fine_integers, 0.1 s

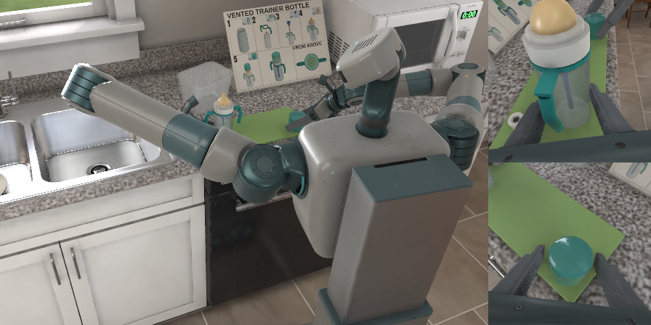R 617 -68 32, 53 49 -70, 68 -73 0, 80. L 591 191 48, 35 -79 -50, -91 -41 0, 61. Base. Camera -729 523 1008, 75 -23 -62, -27 -96 3
61692,-6776,3210,-24776,-9723,-10443,8005,59090,19123,4780,19553,-12678,11314,6087,0,0,0

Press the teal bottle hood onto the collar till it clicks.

61715,-6753,3195,-24770,-9729,-10444,8005,59100,19108,4786,19549,-12676,11312,5104,-6,2,-2
